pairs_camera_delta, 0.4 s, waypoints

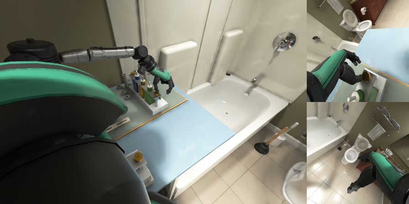R 585 115 -82, 2 73 69, 76 -46 46, 96, tips 15 -12 123, 21 106 124, 4 106 125, -13 107 122, -28 104 102. L 49 -58 646, 3 72 69, -100 -1 5, 37, tips 10 -21 124, 24 -73 125, 6 -73 125, -10 -40 66, -22 -39 59. Base. Head 50 42. Camera 554, -3 -73 -69

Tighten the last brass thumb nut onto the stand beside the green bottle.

R: position x=+0 y=+1 z=-1 rotation rx=+0.1 ry=+0.0 rz=+0.0 | L: position x=+2 y=+13 z=-13 rotation rx=-0.1 ry=+0.1 rz=+0.1 grip=-6 thumb thumb_x=+8 thumb_y=-6 thumb_z=+0 index index_x=+0 index_y=+0 index_z=+0 middle middle_x=+0 middle_y=+0 middle_z=+0 ring ring_x=+0 ring_y=+0 ring_z=+0 little little_x=+0 little_y=+1 little_z=+0 | base forward=+0 left=+0 turn_left=+0.0 | head pan=-0.1 tilt=-0.1
